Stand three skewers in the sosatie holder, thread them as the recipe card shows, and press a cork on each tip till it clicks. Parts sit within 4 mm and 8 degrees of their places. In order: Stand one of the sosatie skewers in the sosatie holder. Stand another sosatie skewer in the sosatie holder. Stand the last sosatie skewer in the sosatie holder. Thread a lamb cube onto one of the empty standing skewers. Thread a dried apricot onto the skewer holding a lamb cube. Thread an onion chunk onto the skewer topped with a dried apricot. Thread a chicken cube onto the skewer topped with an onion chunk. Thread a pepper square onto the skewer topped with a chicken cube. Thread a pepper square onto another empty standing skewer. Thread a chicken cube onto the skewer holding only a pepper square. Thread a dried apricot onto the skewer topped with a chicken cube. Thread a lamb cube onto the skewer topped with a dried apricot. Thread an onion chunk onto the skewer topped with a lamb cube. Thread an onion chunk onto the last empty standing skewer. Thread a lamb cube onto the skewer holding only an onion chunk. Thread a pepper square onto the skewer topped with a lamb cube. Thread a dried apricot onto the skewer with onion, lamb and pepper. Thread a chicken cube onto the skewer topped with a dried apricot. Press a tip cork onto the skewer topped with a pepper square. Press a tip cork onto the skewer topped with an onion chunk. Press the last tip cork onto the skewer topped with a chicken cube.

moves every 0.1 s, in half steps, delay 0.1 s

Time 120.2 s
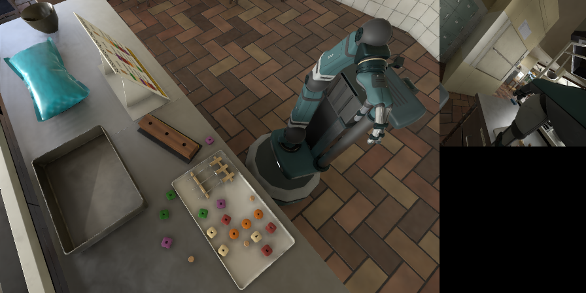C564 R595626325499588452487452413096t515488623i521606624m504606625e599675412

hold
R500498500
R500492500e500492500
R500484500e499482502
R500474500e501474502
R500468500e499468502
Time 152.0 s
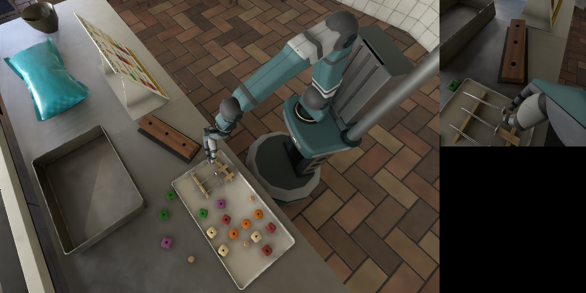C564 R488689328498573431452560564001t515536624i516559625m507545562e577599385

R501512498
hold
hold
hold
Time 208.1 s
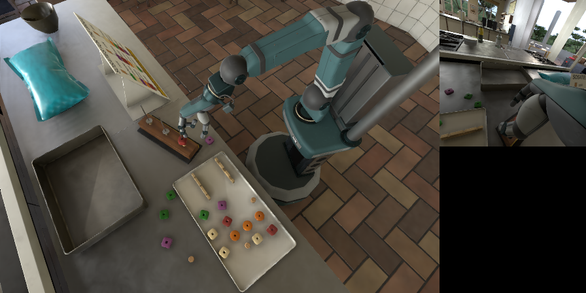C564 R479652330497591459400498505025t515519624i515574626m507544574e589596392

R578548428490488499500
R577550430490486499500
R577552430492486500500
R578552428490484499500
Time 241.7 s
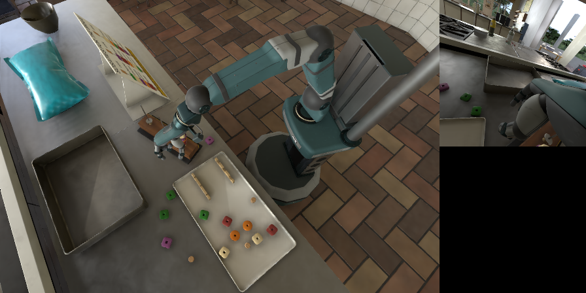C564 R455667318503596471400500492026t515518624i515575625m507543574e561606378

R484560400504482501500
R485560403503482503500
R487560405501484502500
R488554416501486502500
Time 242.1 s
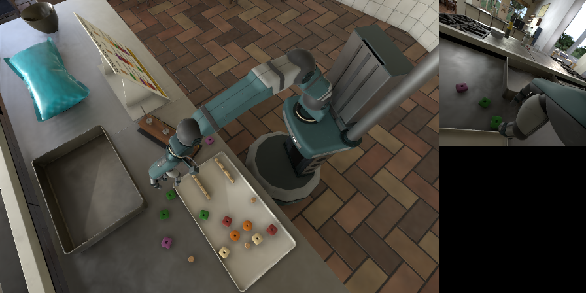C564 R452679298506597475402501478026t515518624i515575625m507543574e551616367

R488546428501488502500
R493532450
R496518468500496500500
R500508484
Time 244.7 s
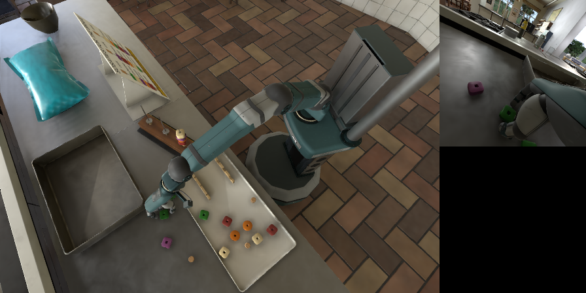C564 R445699280507597477405500470025t515519624i515575625m507543574e539633355

Rt500504500i500495500
Ri500495500
Rt500504500i500494500
Rt500501500i500497500
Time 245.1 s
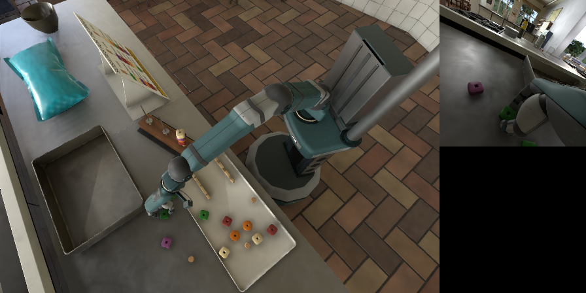C564 R445699280507597477405500470017t515524624i515568626m507543574e539633355

Rt500505499i501494499m500500499
Rt501509498i502491497m500500497
Rt501510498i502490497
Rt501512497i501489497m500500497
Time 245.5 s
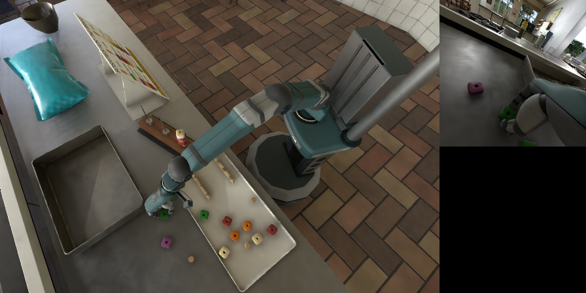C564 R445699280507597477405500470016t515525624i515567625m507543572e539633355

Rm500500497
Rm500500497
Rt501511498m500500497
R500492500
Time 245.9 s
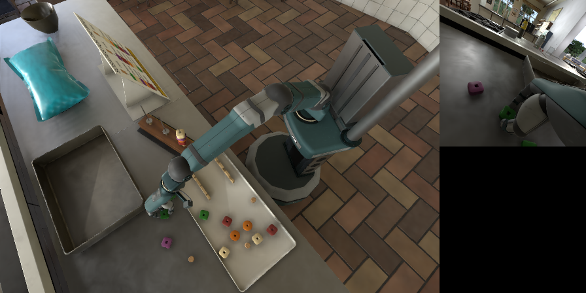C564 R446699280507597477405500470015t515525624i515567625m507543569e539633355

R500478500m500500497
R502464507500502500500
R503452519m500500497
R508444538500504500500
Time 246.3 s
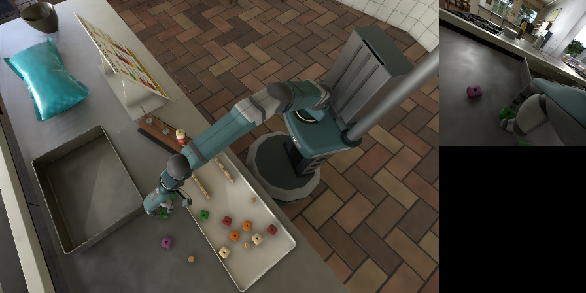C564 R446692282507597477404500471015t515525624i515567625m507543565e541631356

R513440558500506500500
R517440573500508500500m500501499
R519438582500510500500
R520438584500510500500
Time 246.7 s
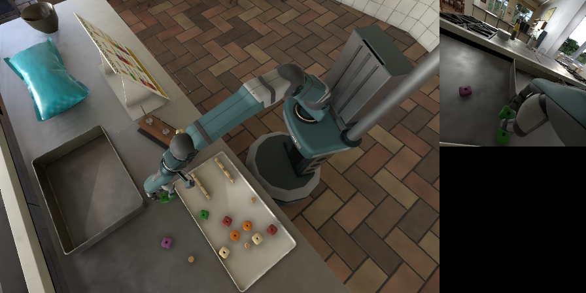C564 R449681294506597476403500475015t515525624i515567625m507544564e546621362

R519438584500510500500
R519438584501510498500
R518440586501510498500
R517442588501512498500
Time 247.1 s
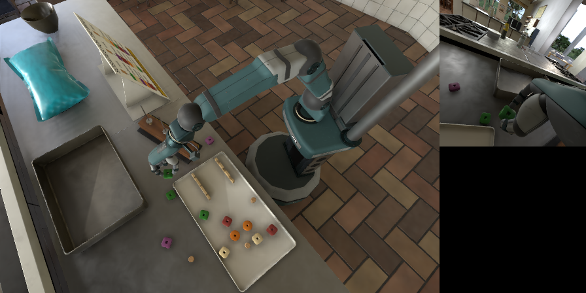C564 R453668311504597476402499483016t515525624i515567625m507544563e555610373

R519444588501512498500
R519446590502512499500
R520452593502512499500
R518466586500514500500
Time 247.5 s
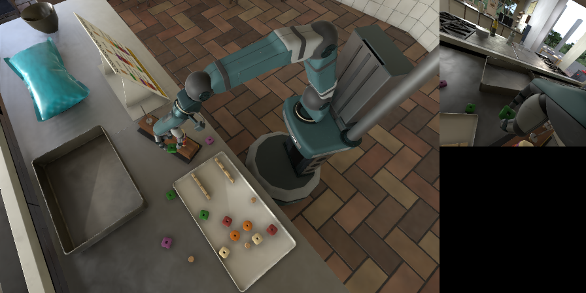C564 R458655332501597476400500493016t515525624i515567625m507544563e567602383

R516480577500512500500
R510492561501510498500
R505500541501506498500
R502504521
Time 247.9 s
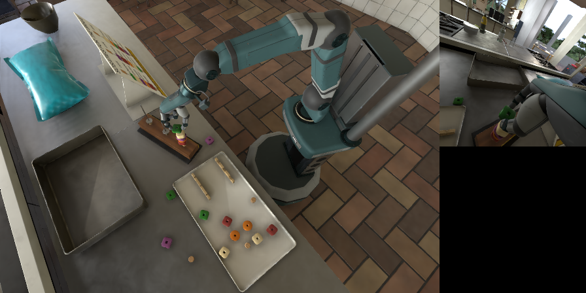C564 R460653344500597475400500500016t515525624i515567625m507544563e573599388

R501504513
R500502506500500500500
hold
R500500500500500500500
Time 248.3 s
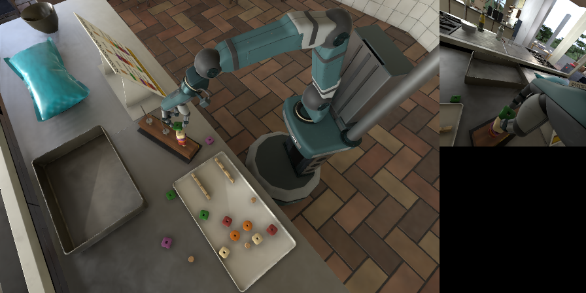C564 R460654346500597476400500501016t515525624i515567625m507544563e574599388

hold
R499500502
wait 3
R498508499
R498514501
R498520501
R500520500
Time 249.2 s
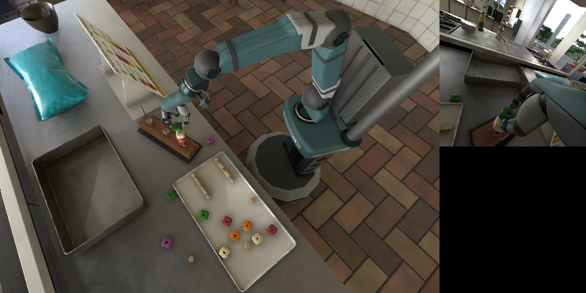C564 R460656346500597476400500501016t515525624i515567625m507544563e574599388

R500526500
R500530500
R500530500
R500526500t500511497m500501499
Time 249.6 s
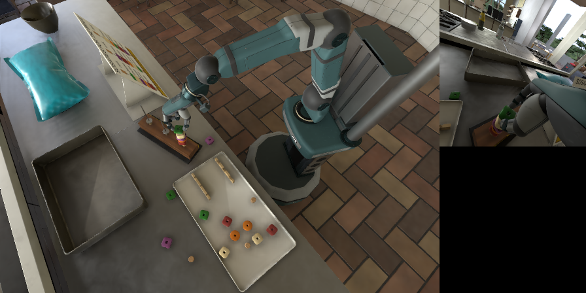C564 R460661346500597476400500501016t515525624i515567625m507544563e573600388

R500514500
R499506502
hold
hold
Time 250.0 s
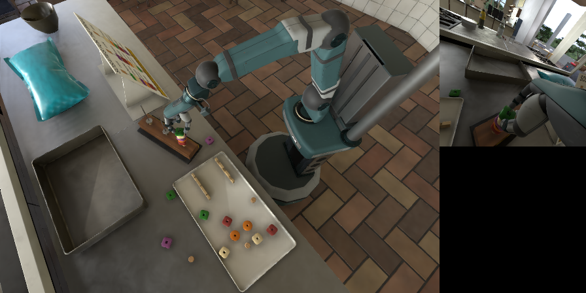C564 R460664346500597476400500501016t515525624i515567625m507545563e573600388

R500500500t500508498i502491498
Rt500503500i501497500
Rt500499500i500501500
Rt500497500i499503500
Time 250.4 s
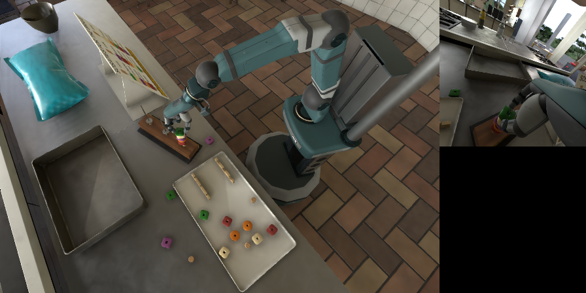C564 R460664346499597476400500501018t515524624i515568626m507545562e573600388

Rt500495500i499505500
Rt500494500i500507500m500499505
Rt500496500i500505500m500498507
Ri501502500m499499508
Rm499500506
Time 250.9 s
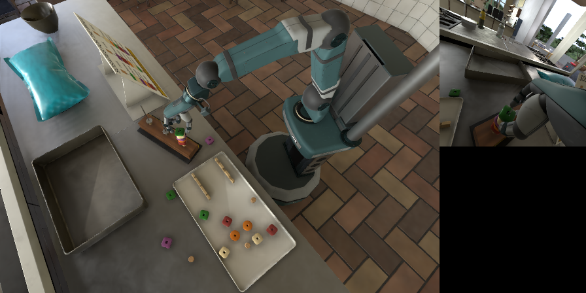C564 R460664346500597476400500501026t515519624i515575626m507544568e573600388

Rm500500505
R500498500m500500502
R500486500m500500502
R502474501
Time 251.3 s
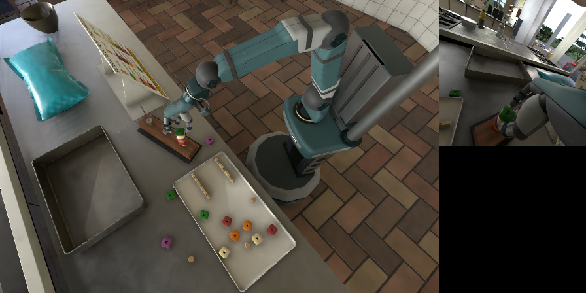C564 R460664346500597476400500501026t515518624i515575626m506543573e573600388

R507466489496502501500
R513468475491504502500
R521488454488502505500
R525514438484502506500
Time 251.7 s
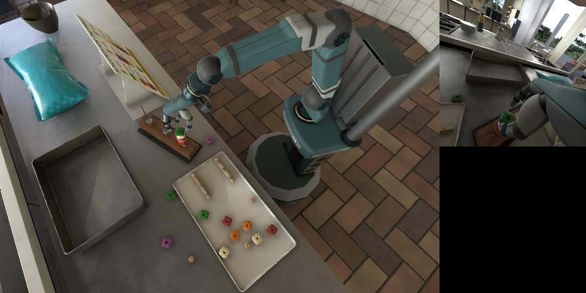C564 R462657342498596472400499503026t515518624i515575626m506544574e576599388

R531532425480502505500
R533540418478502504500
R536546412476502504500
R537550411474502503500
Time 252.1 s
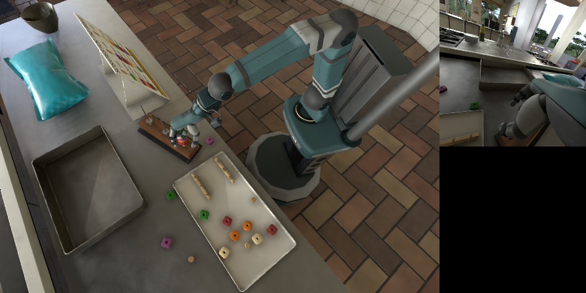C564 R468664326494591459400495504026t515518624i515575626m506544574e578598386

R537552411472502503500
R537552411473500501500
R537550411473500501500
R537552411473500499500
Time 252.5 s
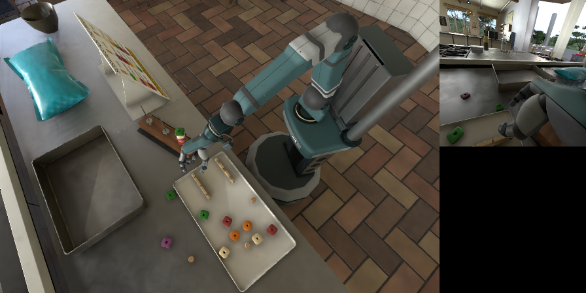C564 R474673310492583444400495506026t515518624i515575626m506544574e577599383

R536552412471500498500
R534550414474500497500
R531544425476498496500
R526536437480498497500
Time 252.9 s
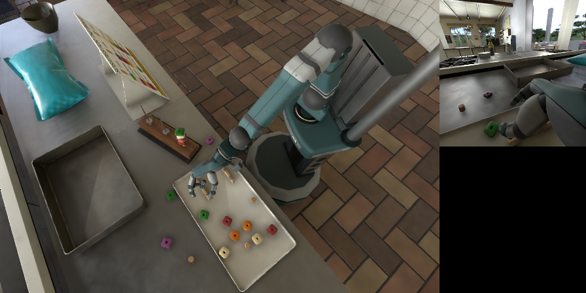C564 R482685289494569428400498507026t515518624i515575626m506544574e571603373

R518524455486498498500
R512516472490500499500
R508508486
R504504495498500499500
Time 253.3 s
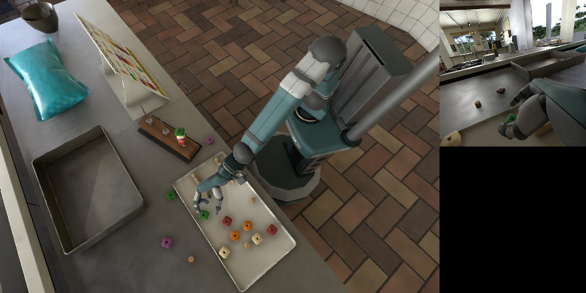C564 R485689281495562422400500506026t515518624i515575626m506544574e568605369

R501500498
hold
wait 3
R493510502t501503500i500496499
R485522502500502500500t501507500i501492499m500500498
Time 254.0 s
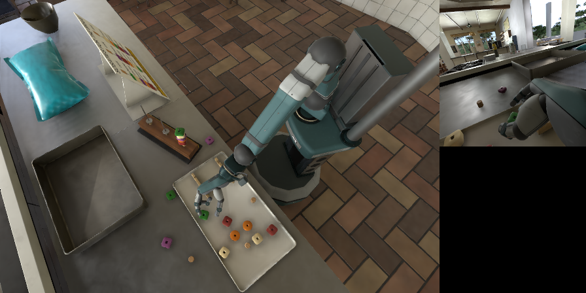C564 R486689280495562421400500506026t515518624i515575626m506544574e568605369

R481532501t501502500i500497500m500500501
R483534502500502500500t500499500i500502500m500500501
R489530503
R493524502
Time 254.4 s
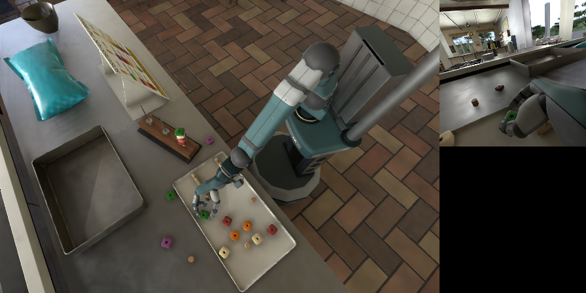C564 R482695280494562422400500507021t515522624i516571625m506543574e564608366

R498514501
hold
hold
Rt500505500i500496500
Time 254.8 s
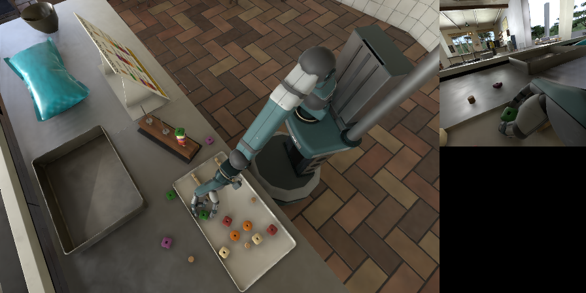C564 R482699280494562422400500508024t515520624i516573625m506544575e563609365

hold
hold
Rt499504500i499496500
hold
Rt500499500i500501500
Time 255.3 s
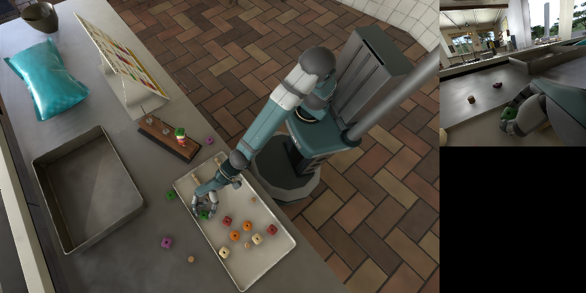C564 R482698280494562422400500508017t515525624i515569625m506544575e563609365

Rt501503499i501497499m500500499
Rt501507498i501493498m500500497
Rt501510498i501491498
Rt500507499i500493499m500500497
Rt500504500i500496500m500500497
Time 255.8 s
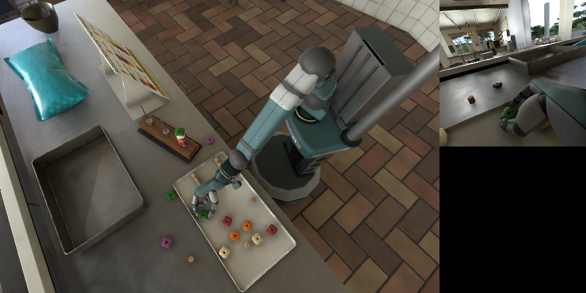C564 R482699280494562422400500508015t516526624i515569625m506544572e563609365

Rt500502500i500497500m500500497
R500496500m500500497
R499484502t500503499m500500497
R499468504498502499500t500505499i501495499
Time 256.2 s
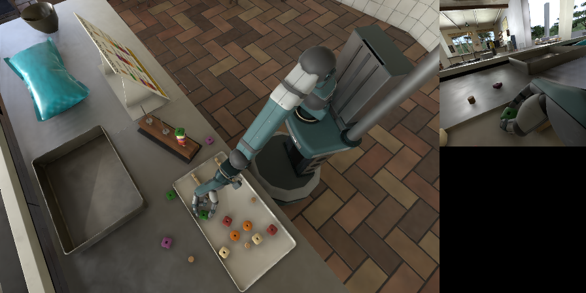C564 R482698280494562422400500508016t515525624i515569625m506544568e563609365

R494454515500504500500
R486444529500506500500
R475440553500510500500
R466440570500514500500
